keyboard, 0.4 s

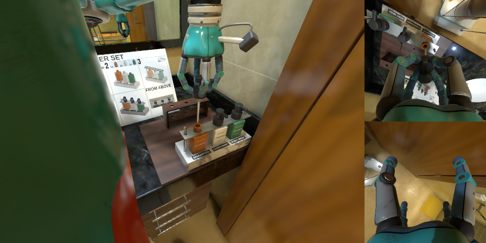R 368 -219 -372, 49 83 27, 47 1 -88, 126, tips 0 -73 123, 72 0 123, 0 72 123, -72 0 123. L 42 147 316, 1 100 1, 13 1 -99, 27, tips 0 20 124, 20 0 123, 0 -20 123, -20 0 123. Base. Head 58 38. Camera 406, 0 62 79, 100 0 0

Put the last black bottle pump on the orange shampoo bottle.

L> f20 w1 i1 q1 x15
